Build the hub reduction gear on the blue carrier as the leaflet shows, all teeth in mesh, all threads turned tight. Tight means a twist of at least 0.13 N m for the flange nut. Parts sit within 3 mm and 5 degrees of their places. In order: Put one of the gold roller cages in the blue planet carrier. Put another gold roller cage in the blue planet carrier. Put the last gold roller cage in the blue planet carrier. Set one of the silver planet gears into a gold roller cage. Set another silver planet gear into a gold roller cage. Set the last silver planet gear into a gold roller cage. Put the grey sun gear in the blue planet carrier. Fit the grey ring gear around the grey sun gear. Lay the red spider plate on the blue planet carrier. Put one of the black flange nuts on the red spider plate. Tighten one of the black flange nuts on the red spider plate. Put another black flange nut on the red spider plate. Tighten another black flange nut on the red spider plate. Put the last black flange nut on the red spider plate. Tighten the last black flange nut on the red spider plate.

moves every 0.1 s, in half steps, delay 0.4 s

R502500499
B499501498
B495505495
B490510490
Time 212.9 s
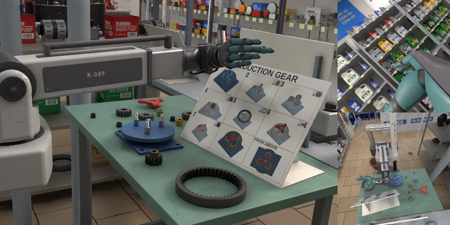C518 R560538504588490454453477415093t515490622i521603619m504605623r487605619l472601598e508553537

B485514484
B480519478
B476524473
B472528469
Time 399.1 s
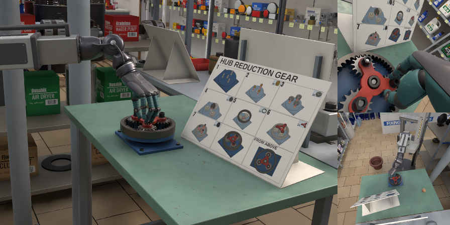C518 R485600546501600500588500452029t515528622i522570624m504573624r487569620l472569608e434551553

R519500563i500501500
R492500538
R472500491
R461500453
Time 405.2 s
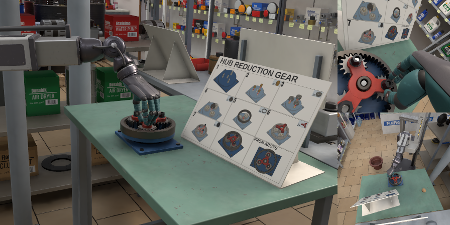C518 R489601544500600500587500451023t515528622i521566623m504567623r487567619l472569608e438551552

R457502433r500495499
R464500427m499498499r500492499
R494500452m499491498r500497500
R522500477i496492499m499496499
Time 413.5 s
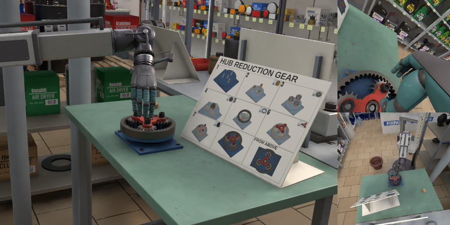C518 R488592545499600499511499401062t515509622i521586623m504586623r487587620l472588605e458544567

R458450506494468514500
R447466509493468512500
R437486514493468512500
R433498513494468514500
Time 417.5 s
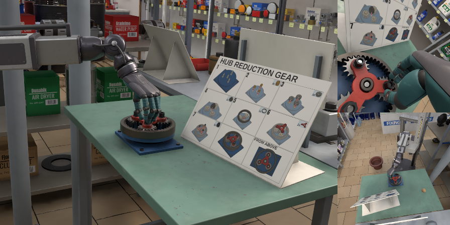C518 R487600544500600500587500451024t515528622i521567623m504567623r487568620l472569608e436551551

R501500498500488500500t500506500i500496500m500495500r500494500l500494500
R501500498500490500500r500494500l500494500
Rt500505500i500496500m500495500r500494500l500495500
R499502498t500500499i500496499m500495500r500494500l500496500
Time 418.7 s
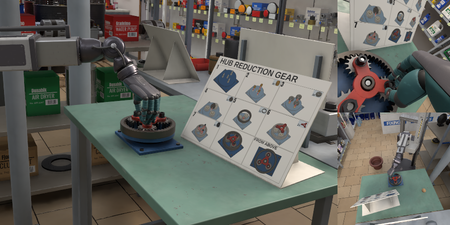C518 R488601544501600500590499455013t515532622i521564622m504557623r487553620l472557608e436552550

R502498499500508500500t503524488i500487496m500492496
R501498498500514500500t504527486i499485495m500491495
R503498497502520499500t505530484i499483494m501490495
R503498497502522499500
R503498497500524500500t506530484i499482495m501489496r500499500l500499500
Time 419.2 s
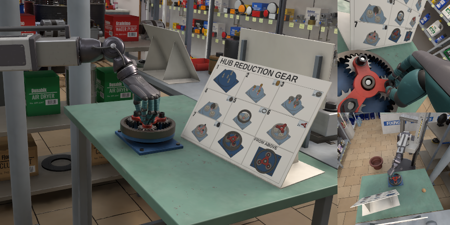C518 R487601544500600500589499455009t515535621i521562622m504557622r487556620l473558608e436552551

R503498497500526500500t507530484
R503498497500526500500
R501500498501526502500
R501498498501526502500t510531483i499485495
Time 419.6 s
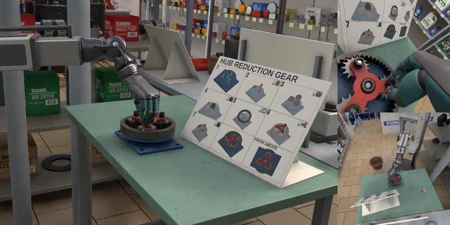C518 R487601544501600501583500444008t513536621i522561622m504557622r487556620l473558608e437552553

R501498496500526500500
R501498496500526500500t512531483i499485495m501487494
R501498498500524500500
R501498498500518500500t514532483m502488494
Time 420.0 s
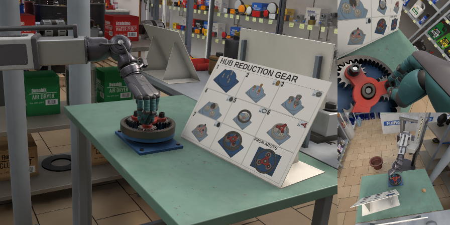C518 R488601544500600500570500429007t510536621i521559622m503558623r487555620l473557607e441551557

R503498497500512500500i497484494m502493496
R503498497501510502500
R503498497501510502500t515530483i498482493
R503498497500508500500
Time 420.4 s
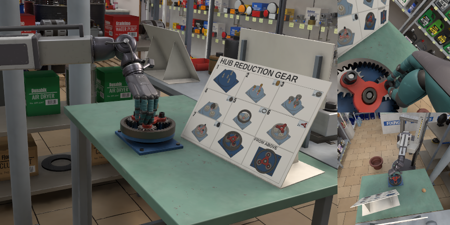C518 R488601544501600500556500417005t510537621i523559622m502554622r487555620l473557607e444551561

R503498497500508500500
R505498496500510500500
R505498496500510500500t516530483i496481493m501494497
R505498496500508500500
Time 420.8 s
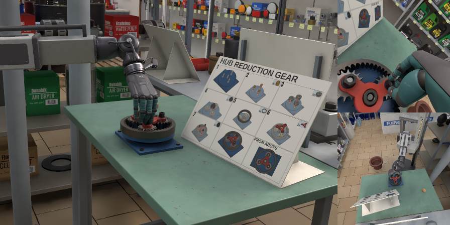C518 R487601544500600500549500413005t510537620i522561622m503555622r487555620l473557607e446551562

R505498496500508500500
R501500498500500500500t518531482i499480493
Rm500498499
hold
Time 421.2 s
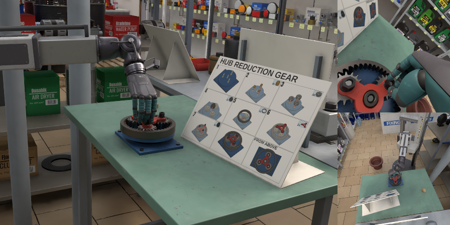C518 R487601544500600500543500410004t510537620i523560622m504554621r487555620l473557607e447552563

Ri500478492m500502501
Rt514529484i500478493m500498499
Rt513529485i500479493
Rt507514494i499490497m500499499
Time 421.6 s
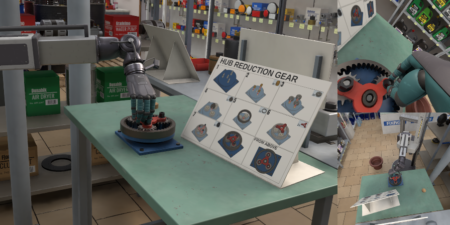C518 R486601544500600499542499409003t514538621i520562623m504550619r487555620l473557607e447552563

R511496501t499500500i499500500m500501501
R511488501i499501500m500502501r500501500l500501500
R506480500t501500500m500503501
R504464499501496502500t502501499i499500500r500502500l500502500
R502446499497492505500t502500499i499501500m500502500r500502500l500503500
R498426499494486508500t501494500i500507500m500510501r500507500l500508500
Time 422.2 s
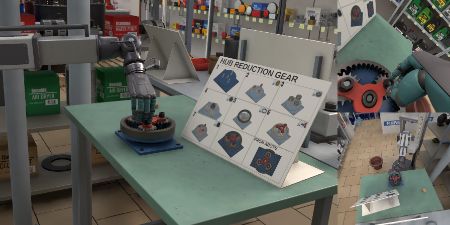C518 R487600544500600499541499409006t512535621i521564623m504550620r487555620l473557607e447551563

R492412500491482511500t501490501i501511500m500513502r501509500l499512500
R480410504489478514500t501488501i501513500m500516502r500512500l499513500
R467414510488474516500t501488501i501511500m500515502r500513500l500512500
R448434513488474516500t501489500i500511499m500514501l500511499
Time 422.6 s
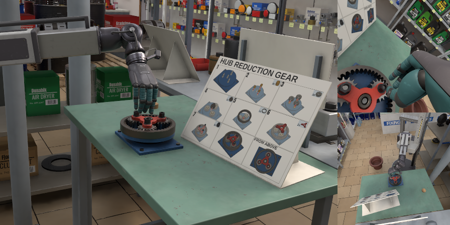C518 R487591544498600498545499411008t513535621i520565623m504553620r487558620l473560608e448545563

R426464518488476516500t500489500i500510499m500513500r500511500l500511498
R418484520490476515500t500489500i500511499m500512500r500513500l500510498
R425496520492478515500t500488500i500511498m500511500r500514500l500509498
R432502516493484512500i500507499m500508500l500507498
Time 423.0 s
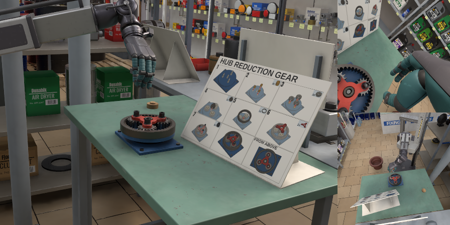C518 R481572546489599488560497420039t515522622i521580624m504572623r487573620l472575608e445529566

R443502513495488510500i500502499
R457502509496490507500i500499500
R469502507497494505500i500498500
R480500504499496502500i500498501
